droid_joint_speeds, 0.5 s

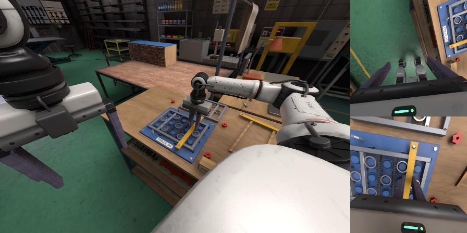R joints 57 80 -59 104 -95 89 100, 398 -447 896, 0 0 -100, -98 -22 0, 22. L joints 114 10 -87 94 114 -95 86, 372 -22 1093, 0 0 -100, 0 -100 0, 128. Torso joints 364. Base. Head -43 39. Camera 133 -59 1344, 57 -53 -63, -68 -73 0

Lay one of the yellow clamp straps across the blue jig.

[0.00, -0.01, 0.00, -0.01, -0.01, 0.00, 0.00, 1.00, 0.00, 0.00, 0.00, 0.00, 0.00, 0.00, 0.00, 0.00, 0.000, 0.000, 0.000, 0.000, 0.00, 0.00]
